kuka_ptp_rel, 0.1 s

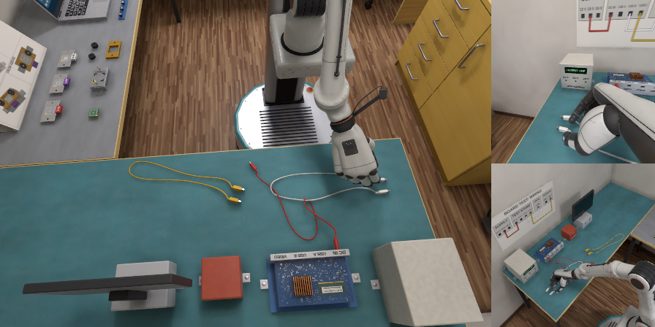R joints 3 18 123 -72 -30 112, 643 127 57, 5 57 -82, 99 -11 -1, 10, tips 21 42 177, 22 85 178, 9 62 105, -14 57 94, -30 55 85. Torso joints 465. Base. Camera 961 -253 841, -44 -1 -90, 7 100 -4

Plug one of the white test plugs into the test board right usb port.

PTP_REL {A1 -0.36, A2 1.44, A3 -0.99, A4 0.09, A5 -0.75, A6 -0.55}
GRIP(7.0)
SET_thumb({thumb_x -0.1, thumb_y -5.0, thumb_z 1.6})
SET_index({index_x 0.0, index_y 3.9, index_z 1.3})
SET_middle({middle_x -1.0, middle_y 0.0, middle_z 1.0})
SET_ring({ring_x 0.0, ring_y 1.0, ring_z 0.3})
SET_little({little_x 0.0, little_y 1.0, little_z 1.0})
